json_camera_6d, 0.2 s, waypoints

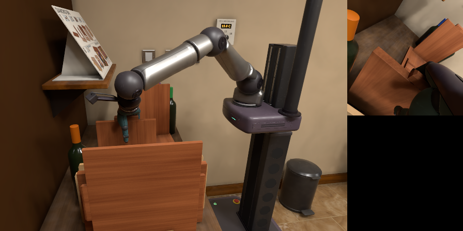R -168 70 779, -2 93 37, -25 -36 90, 31, tips 15 24 124, 21 70 125, 4 70 125, -13 70 122, -28 73 109. Base. Camera 631, 2 -93 -37
{"arm": {"position": [-0.168, 0.070, 0.779], "rotation": [-0.967, 0.077, -0.243, -0.254, -0.364, 0.896], "gripper": 0.031, "thumb": [0.015, 0.024, 0.124], "index": [0.021, 0.070, 0.125], "middle": [0.004, 0.070, 0.125], "ring": [-0.013, 0.070, 0.122], "little": [-0.028, 0.073, 0.109]}, "base": [0.000, 0.000, 0.000]}

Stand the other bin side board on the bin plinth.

{"arm": {"position": [-0.168, 0.070, 0.780], "rotation": [-0.967, 0.076, -0.243, -0.254, -0.364, 0.896], "gripper": 0.021, "thumb": [0.015, 0.029, 0.124], "index": [0.021, 0.064, 0.125], "middle": [0.004, 0.066, 0.125], "ring": [-0.013, 0.065, 0.122], "little": [-0.028, 0.068, 0.109]}, "base": [0.000, 0.000, 0.000]}
